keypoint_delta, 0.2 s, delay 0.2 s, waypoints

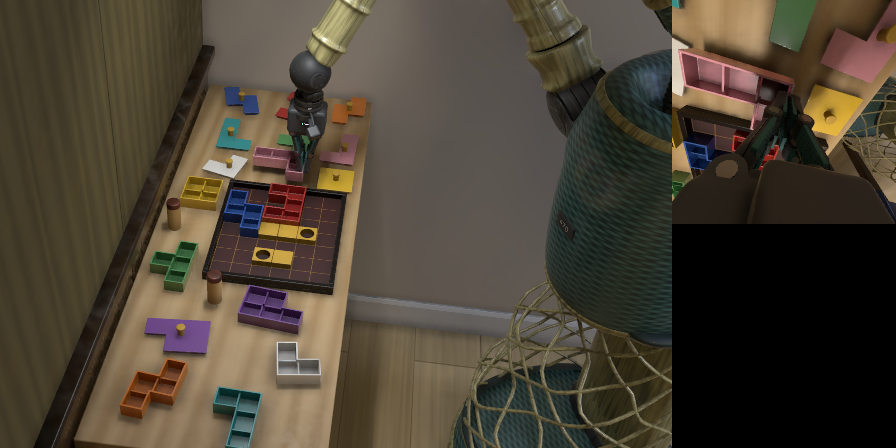R 19 1239 1647, 0 100 0, 99 0 -11, 2. Camera 1291, 5 65 76, 100 -7 0

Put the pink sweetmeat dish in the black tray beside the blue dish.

R480470469505500494495500509
